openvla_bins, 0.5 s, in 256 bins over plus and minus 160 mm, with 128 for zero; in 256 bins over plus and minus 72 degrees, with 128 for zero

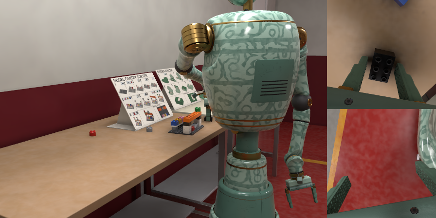R 679 455 1647, 22 98 -1, -98 22 1, 110. L 260 51 1961, 1 98 18, 21 -18 96, 46. Base. Camera 1301, -1 -98 -19

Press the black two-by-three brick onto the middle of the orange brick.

128 128 128 128 128 128 255 128 129 128 128 128 128 42 128 128 128
